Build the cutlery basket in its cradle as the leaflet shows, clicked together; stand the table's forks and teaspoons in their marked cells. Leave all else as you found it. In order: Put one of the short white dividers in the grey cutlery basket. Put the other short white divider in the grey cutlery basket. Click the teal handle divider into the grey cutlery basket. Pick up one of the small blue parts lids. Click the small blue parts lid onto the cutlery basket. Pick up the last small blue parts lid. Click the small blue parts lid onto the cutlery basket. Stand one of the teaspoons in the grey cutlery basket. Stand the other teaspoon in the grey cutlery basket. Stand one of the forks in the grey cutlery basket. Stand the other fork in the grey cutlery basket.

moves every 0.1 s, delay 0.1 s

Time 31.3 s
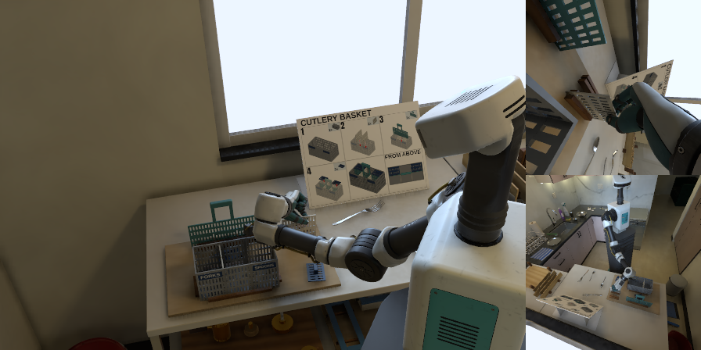C533 R508753573563576514482496598000t515540624i524553626m506554625r490540564l479539558e542714489

Rr500500497l500500498
Rr500500497l500500498
hold
R500496499r500501497l500501498
R500485498500499500500
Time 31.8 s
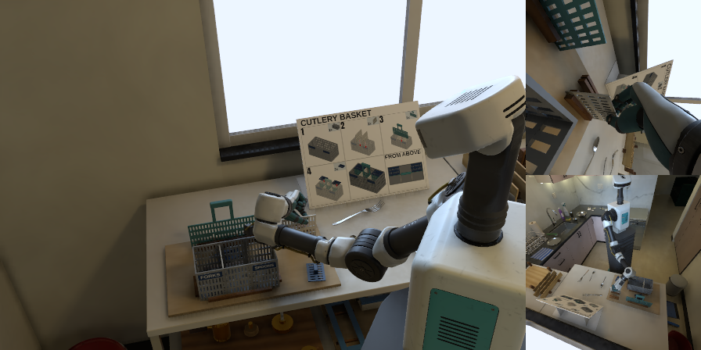C533 R508753573563576514482496598000t515540624i525553626m506553625r490540560l479539554e542714489

R501471498500496500500
R502459496500488500500r499501498l500501498
R502452494500480500500
R501449491499474500500
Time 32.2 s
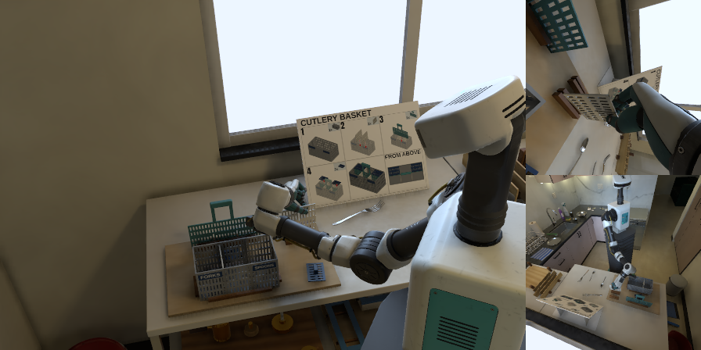C533 R508741572561576522471496596000t515540624i524552626m506554625r490542557l478541552e545716489

R500450489499471499500r500501499l500501499
R495456485500470499500
R488464478500469499500
R478477470500470499500
